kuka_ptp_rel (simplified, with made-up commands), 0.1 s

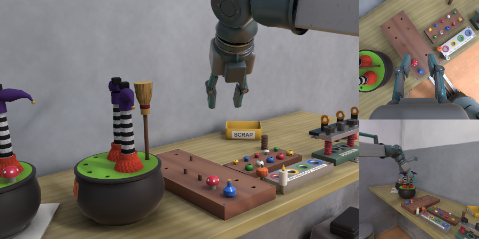R joints -13 98 143 139 -27 -73 -131, 880 85 994, 50 -33 -80, -55 -83 0, 38. Torso joints 586. Camera 315 629 1152, 77 -59 -24, -61 -79 -3

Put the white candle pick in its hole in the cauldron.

PTP_REL {A1 0.80, A2 -1.17, A3 -8.3, A4 -8.3, A5 -0.06, A6 1.95, A7 -0.52}
